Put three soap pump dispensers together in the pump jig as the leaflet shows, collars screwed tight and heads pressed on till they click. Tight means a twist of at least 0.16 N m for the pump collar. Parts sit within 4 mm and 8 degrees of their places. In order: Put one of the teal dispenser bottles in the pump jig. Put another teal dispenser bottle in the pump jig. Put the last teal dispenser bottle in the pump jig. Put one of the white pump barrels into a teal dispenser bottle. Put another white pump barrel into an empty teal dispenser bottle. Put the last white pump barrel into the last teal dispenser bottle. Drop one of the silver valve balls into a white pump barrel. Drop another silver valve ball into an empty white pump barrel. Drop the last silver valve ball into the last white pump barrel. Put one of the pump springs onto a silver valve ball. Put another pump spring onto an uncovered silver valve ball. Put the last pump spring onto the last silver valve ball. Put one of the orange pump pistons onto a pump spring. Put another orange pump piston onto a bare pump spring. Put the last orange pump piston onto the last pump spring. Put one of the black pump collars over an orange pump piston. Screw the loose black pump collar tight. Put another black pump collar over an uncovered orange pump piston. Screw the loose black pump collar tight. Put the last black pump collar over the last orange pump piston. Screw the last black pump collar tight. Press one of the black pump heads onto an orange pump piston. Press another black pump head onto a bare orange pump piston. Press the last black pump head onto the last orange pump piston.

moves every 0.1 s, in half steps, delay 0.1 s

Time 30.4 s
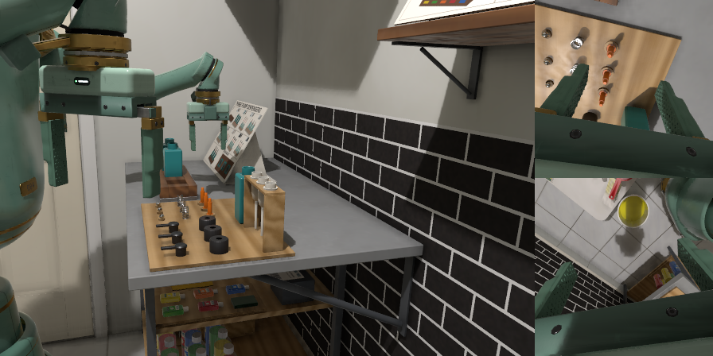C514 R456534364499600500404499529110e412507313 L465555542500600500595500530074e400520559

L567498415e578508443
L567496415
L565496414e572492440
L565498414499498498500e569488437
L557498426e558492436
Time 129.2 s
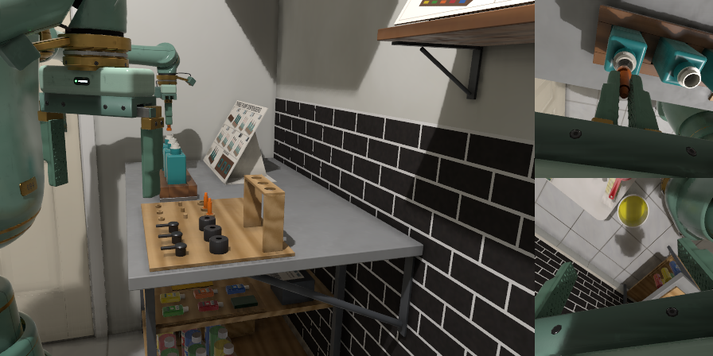C514 R456534364499600500404499529110e412506313 L419546613500600500531500405011e357487576

L502506499
L503512497
L503514497
L502514499
L500516500
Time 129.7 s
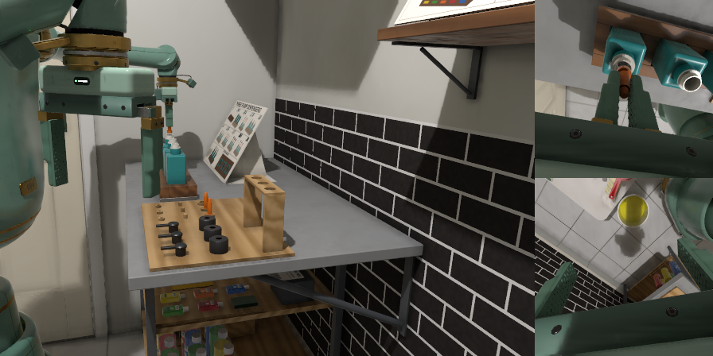C514 R456534364499600500404499529110e412506313 L420548613500600500531500405011e357487576

L498518501
L500518500
L500516500
hold
hold
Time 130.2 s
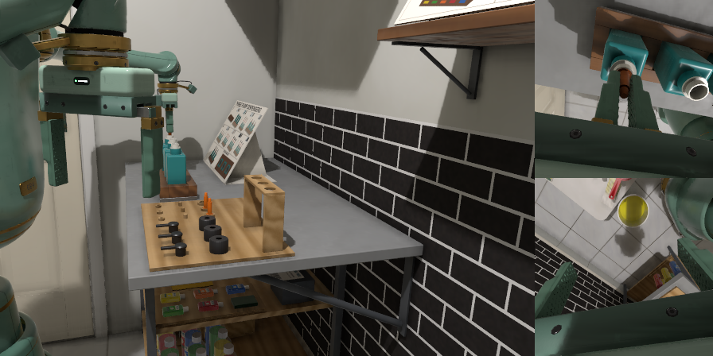C514 R456534364499600500404499529110e412506313 L420553613500600500531500405011e358487576

L499500498
hold
L500500500500500500517
L500498500
hold
hold
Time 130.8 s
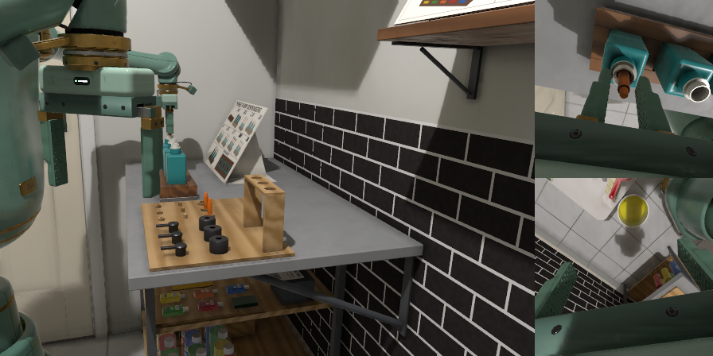C514 R456534364499600500404499529110e412506313 L420553613500600500531500405028e358487576

L500496500
L498480501
L500460497
L505438485
L513432470
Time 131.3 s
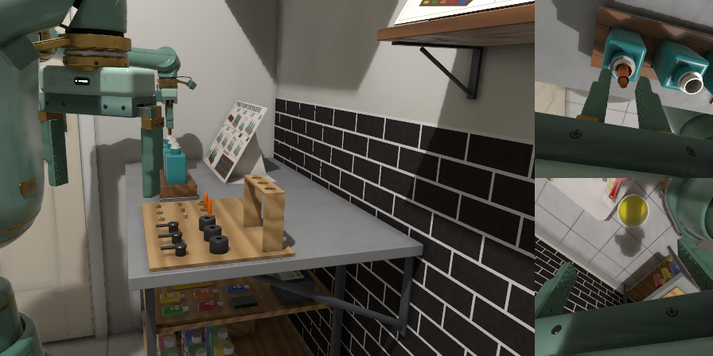C514 R456534364499600500404499529110e412506313 L420545612501600500531500405028e357487576

L526468445
L538514422
L546530407
L548526403
L546522401
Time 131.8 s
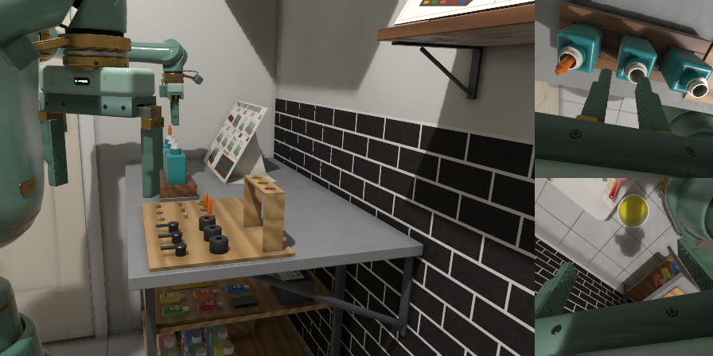C514 R456534364499600500404499529110e412506313 L430545591500600501531501405028e359486576

L546522401
L548524403497500500500
L547528405
L546534404
L543540407e565500496
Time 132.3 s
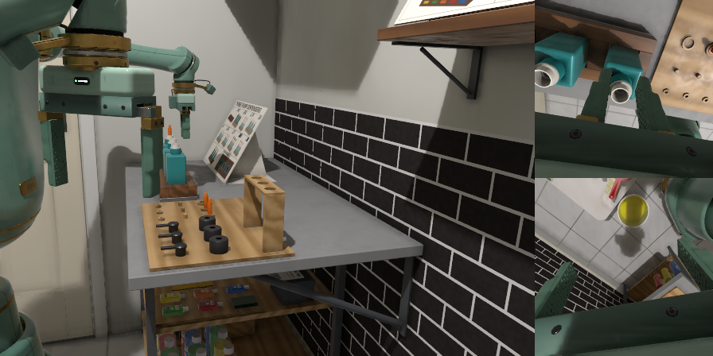C514 R456534364499600500404499529110e412506313 L444554563500600500531500405028e372486576

L543546409e570498492
L544548414
L541554416
L540560418
L538560419
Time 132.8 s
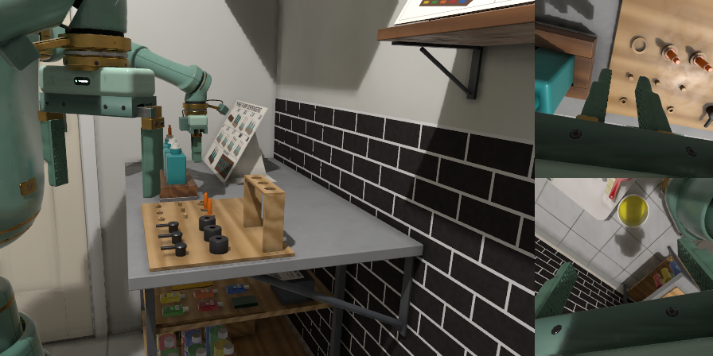C514 R456534364499600500404499529110e412506313 L454567543500600501531501405028e392488572

L538558422
L530546437499500498500
L520532459
L510516481
L503504495
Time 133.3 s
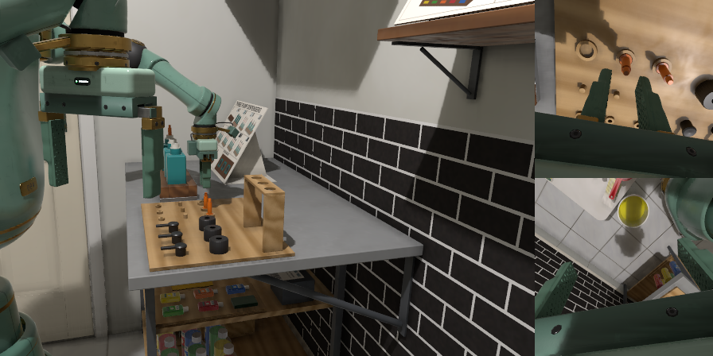C514 R456534364499600500404499529110e412506313 L461578529500600500531500405028e406492565

hold
hold
L500532500
L500560500e515522487
L498554501
L500530500
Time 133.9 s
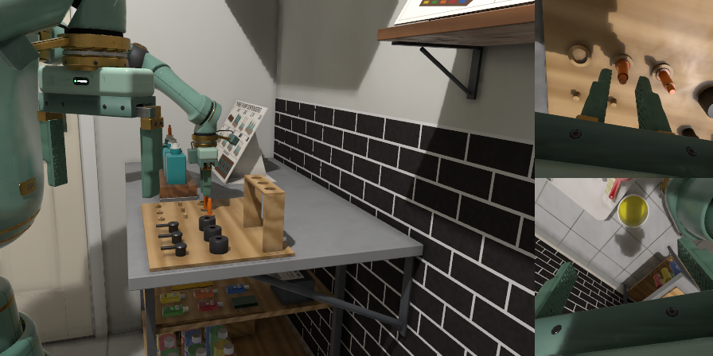C514 R456534364499600500404499529110e412506313 L461587528500600500531500405028e408496563

L498512501
hold
L500500500
L500500500500500500472
hold
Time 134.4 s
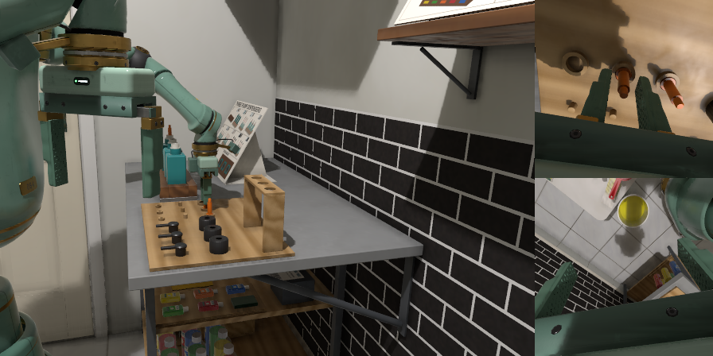C514 R456534364499600500404499529110e412506313 L461588528500600500531500405024e409497563

hold
hold
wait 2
L497480500
L495456504
L489432521
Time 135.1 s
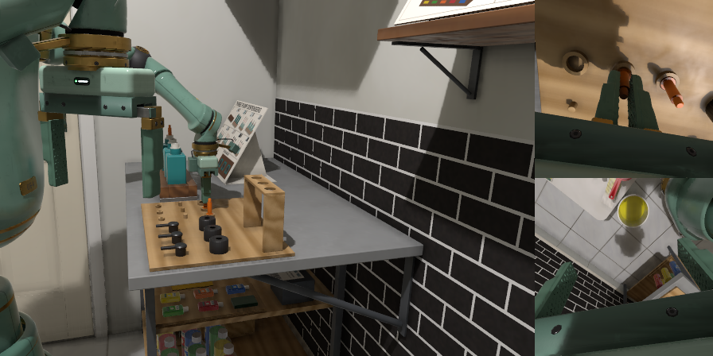C514 R456534364499600500404499529110e412506313 L461586529500600500531500405011e407495564

L479418537
L468418555
L462426565
L460428572
L460428572
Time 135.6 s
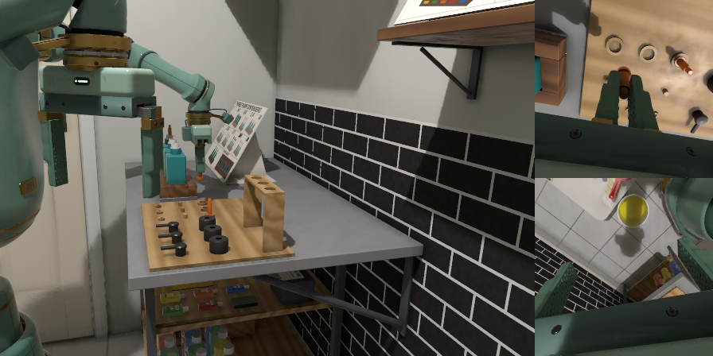C514 R456534364499600500404499529110e412506313 L454565541501600500531500405011e390487573

L457430575
L456434578
L455444582
L453454586
L450468592
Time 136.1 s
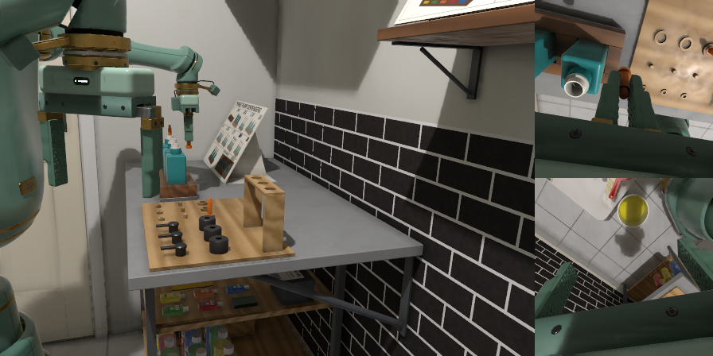C514 R456534364499600500404499529110e412506313 L442547564501600500531499405011e370485576

L447480594
L447492594e449510497
L450502589e458512494
L461504571503500500500e472508495
L472504551e483504496
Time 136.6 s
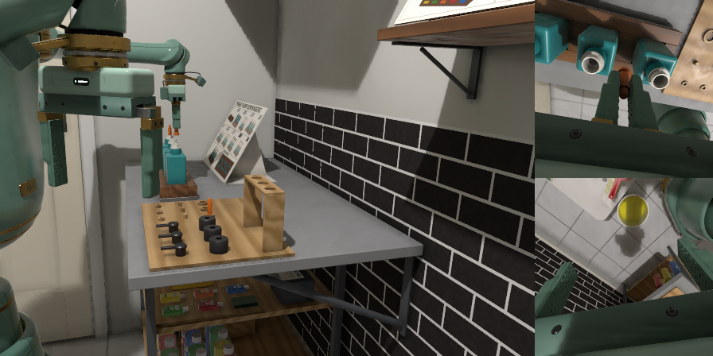C514 R456534364499600500404499529110e412506313 L429545588500600499531499405011e357487576

L485502526e493502498
Le497502497
hold
hold
L499512498
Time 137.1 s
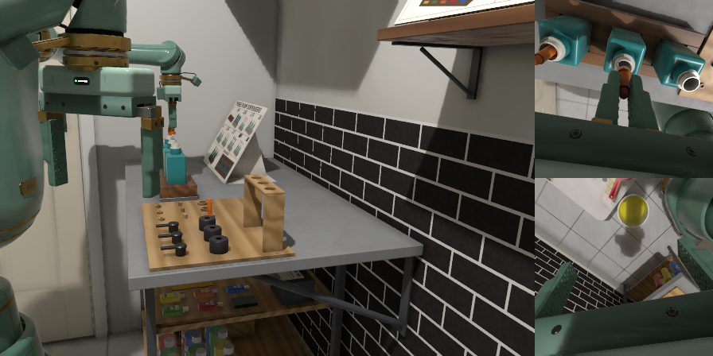C514 R456534364499600500404499529110e412506313 L427545591500600500531500405011e356488575

L499524498
L499526498
L500522500
L500518500
L500514500
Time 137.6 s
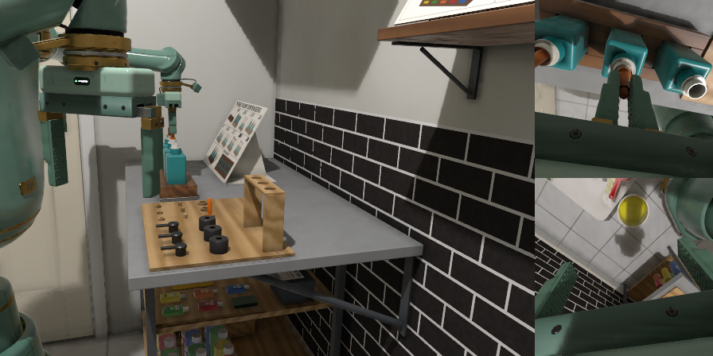C514 R456534364499600500404499529110e412506313 L427551591500600500531500405011e356488576

L499508498
hold
hold
L500500500
L500500500500500500517
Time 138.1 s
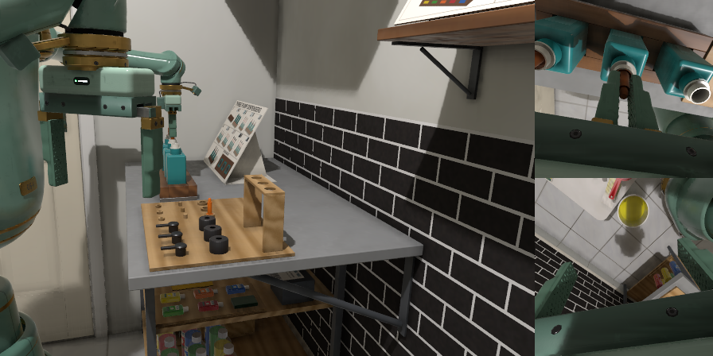C514 R456534364499600500404499529110e412506313 L427553591500600500531500405011e356488576

hold
hold
hold
L500496500
L500478500
L500458497
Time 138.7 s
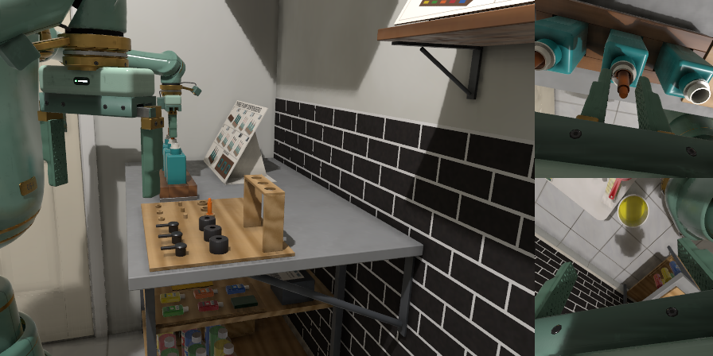C514 R456534364499600500404499529110e412506313 L427552591500600500531500405028e356488576

L505438485
L513434470
L528472444
L542520421
L547542408
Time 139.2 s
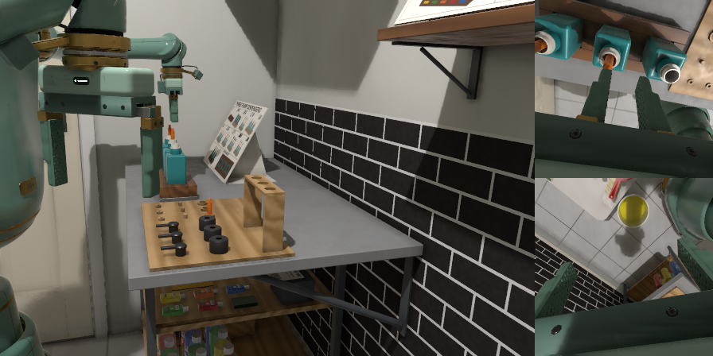C514 R455534364499600500404499529110e412506313 L433543579500600501531501405028e360486576

L547542405
L546540407
L546542407
L547546408
L547548408497500500500e580498488
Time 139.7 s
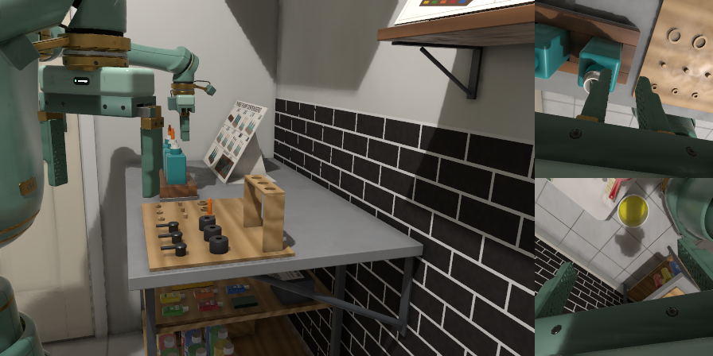C514 R456534364499600500404499529110e412506313 L445555555500600501531501405028e377486575

L546550410e585496482
L546548412
L544550411
L544550411
L544552411
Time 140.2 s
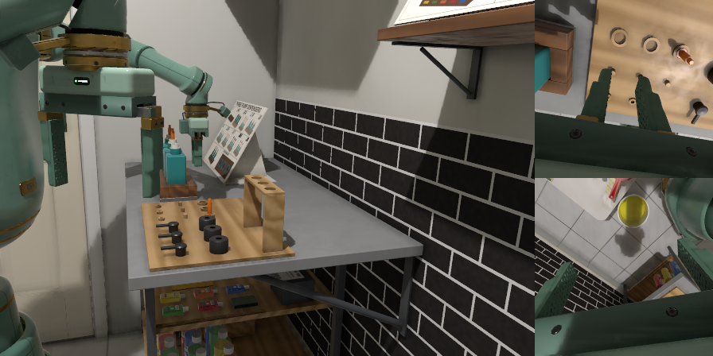C514 R456534364499600500404499529110e412506313 L456567533499600500531501405028e401488568

L544548416
L534538433
L523526453
L511512477
hold
